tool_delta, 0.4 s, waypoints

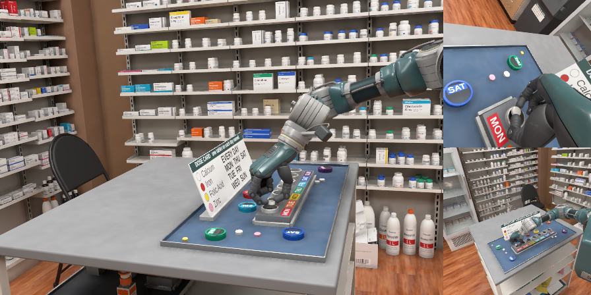R 92 338 951, 0 100 1, -96 0 -28, 4, tips 17 33 106, 18 60 107, 6 44 65, -10 41 58, -21 41 52. Base. Camera 379, -1 21 98, 100 5 0

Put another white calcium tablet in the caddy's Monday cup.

R489500505500500500497t500504499i501497499m500500500r499501499l500500500 B500500500
